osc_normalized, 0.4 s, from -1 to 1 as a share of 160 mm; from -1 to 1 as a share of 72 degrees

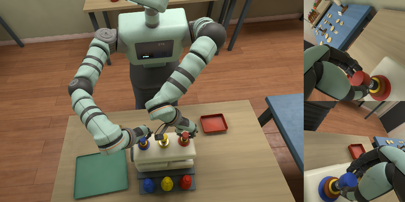R 567 -87 265, 0 0 -100, -54 84 0, 24, tips 12 22 104, 20 58 105, 5 58 105. L 566 82 265, 0 0 -100, -13 -99 0, 23, tips 13 -22 104, 21 -58 106, 5 -57 105. Base. Camera 817 -31 903, -55 -1 -83, 7 100 -6

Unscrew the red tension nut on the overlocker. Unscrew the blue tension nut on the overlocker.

[0.001, -0.002, -0.002, 0.001, 0.001, -0.161, 0.20, 0.000, -0.028, 0.001, 0.001, 0.031, 0.001, 0.000, 0.032, 0.001, 0.003, -0.002, 0.000, 0.001, 0.002, -0.158, 0.15, -0.001, 0.033, 0.000, -0.004, -0.046, 0.000, 0.000, -0.041, 0.002, 0.000, 0.000, 0.000]
